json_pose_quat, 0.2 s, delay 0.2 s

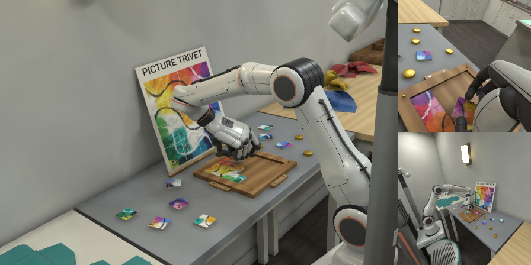R 591 -86 865, 16 -21 -96, -79 -61 0, 24, tips 24 35 155, 24 97 157, 9 64 90, -14 61 80, -31 59 73. Base. Camera -380 777 1528, 74 -54 -40, -62 -78 -8
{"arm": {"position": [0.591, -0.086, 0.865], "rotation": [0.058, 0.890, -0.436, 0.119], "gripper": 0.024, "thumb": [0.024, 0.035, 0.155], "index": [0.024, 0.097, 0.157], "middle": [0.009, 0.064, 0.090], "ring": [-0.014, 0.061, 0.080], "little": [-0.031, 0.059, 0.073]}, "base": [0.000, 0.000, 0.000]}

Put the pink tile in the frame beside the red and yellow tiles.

{"arm": {"position": [0.593, -0.107, 0.858], "rotation": [0.077, 0.813, -0.567, 0.108], "gripper": 0.009, "thumb": [0.026, 0.051, 0.149], "index": [0.027, 0.081, 0.151], "ring": [-0.015, 0.061, 0.080], "little": [-0.030, 0.059, 0.073]}}
